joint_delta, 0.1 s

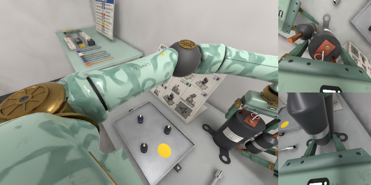R joints 61 20 -45 60 125 -84 128, 607 -58 55, -1 86 -52, 100 1 0, 52. L joints 108 2 -99 54 132 -105 109, 607 13 164, 0 1 -100, -41 91 0, 103. Torso joints 242. Base. Head 54 43. Camera 157 67 521, 43 59 -68, 81 -59 0

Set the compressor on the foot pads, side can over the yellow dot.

R501498500496500499498485 L499498500496500500497460 B500500500
